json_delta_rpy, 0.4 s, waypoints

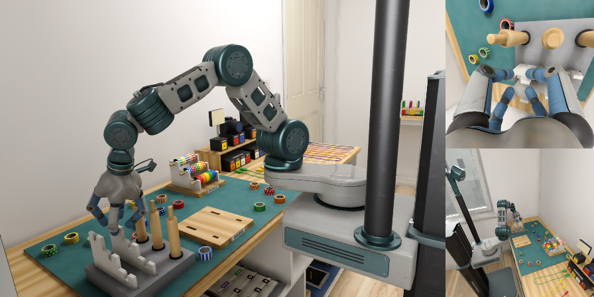R 491 423 932, 34 0 -94, -67 70 -24, 39, tips 0 -29 157, 29 0 157, 0 29 157, -29 0 157. Base. Camera -181 799 1294, 61 -75 -26, -78 -62 -7

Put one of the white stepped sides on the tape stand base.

{"arm": {"position": {"x": 0.1, "y": 0.0, "z": -32.3}, "grip": 0.25, "thumb": {"thumb_x": 0.0, "thumb_y": -0.6, "thumb_z": 0.3}, "index": {"index_x": 0.4, "index_y": 0.0, "index_z": 0.1}, "middle": {"middle_x": 0.0, "middle_y": 0.4, "middle_z": 0.1}, "ring": {"ring_x": -0.3, "ring_y": 0.0, "ring_z": 0.1}}}
